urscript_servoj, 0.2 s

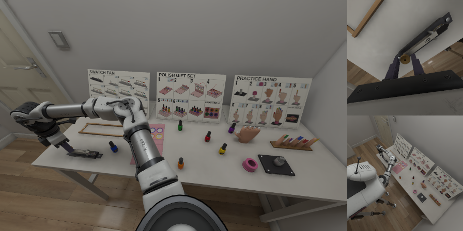R joints -30 99 -95 74 -79 88 128, 482 564 53, 0 0 -100, -42 -91 0, 32. Torso joints 527. Base. Camera 253 13 545, 73 11 -67, 15 -99 0
servoj([-0.5175, 1.7366, -1.6579, 1.2974, -1.3863, 1.5350, 2.2353])
rq_move(181)
set_torso([0.527])
set_base([0.000, 0.000, 0.0000])

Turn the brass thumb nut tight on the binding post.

servoj([-0.5166, 1.7242, -1.6389, 1.3007, -1.4046, 1.5492, 1.7700])
set_base([0.000, 0.000, -0.0001])
